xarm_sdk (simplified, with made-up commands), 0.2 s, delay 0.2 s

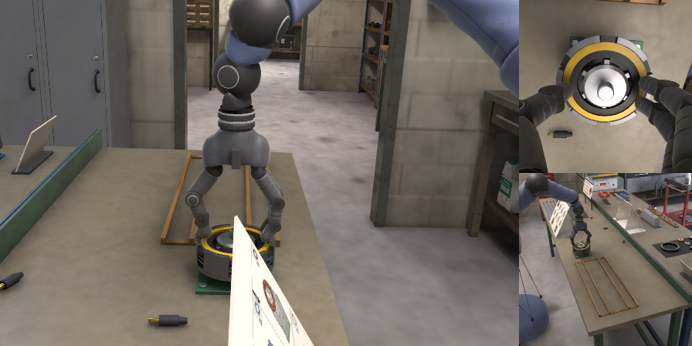R 621 -320 96, -2 0 -100, -100 -1 2, 83, tips 0 -54 177, 15 52 179, -15 52 178. Base. Camera 611 562 489, -3 -95 -32, -100 2 4
arm.set_servo_cartesian([620.6, -320.1, 95.6, 178.9, -0.3, -89.5])
arm.set_gripper_position(465)
arm.move_thumb(0.0, -53.7, 176.9)
arm.move_index(15.2, 52.2, 178.5)
arm.move_middle(-15.2, 52.0, 178.2)
base.move(0.0, 0.0, 0.0)

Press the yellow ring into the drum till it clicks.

arm.set_servo_cartesian([620.5, -319.9, 107.8, 178.9, -0.3, -89.5])
arm.set_gripper_position(533)
arm.move_thumb(0.0, -62.7, 176.9)
arm.move_index(15.2, 61.2, 178.5)
arm.move_middle(-15.2, 60.9, 178.2)
base.move(0.0, -0.1, 0.0)
